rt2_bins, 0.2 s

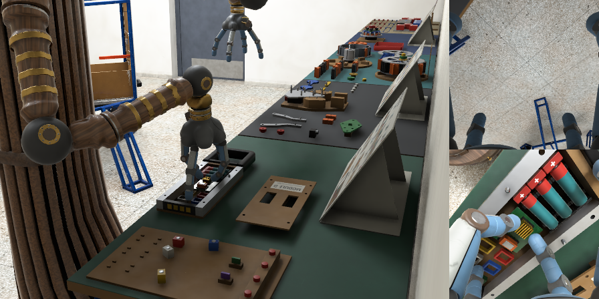R 474 -63 36, 2 11 -99, 100 -4 2, 23, tips 0 -21 178, 117 0 176, 0 22 179, -117 0 177. L 249 868 216, 0 0 -100, 0 -100 0, 195, tips 0 110 179, 110 0 179, 0 -110 179, -110 0 179. Base. Camera 1000 -1324 619, -33 88 -35, 94 35 -1

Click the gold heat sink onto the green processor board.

0 128 128 134 123 130 126 236 128 131 128 140 128 120 128 125 128 116 128 120 128 128 128 128 128 128 0 128 128 128 128 128 128 128 128 128 128 128 128 128 128 128
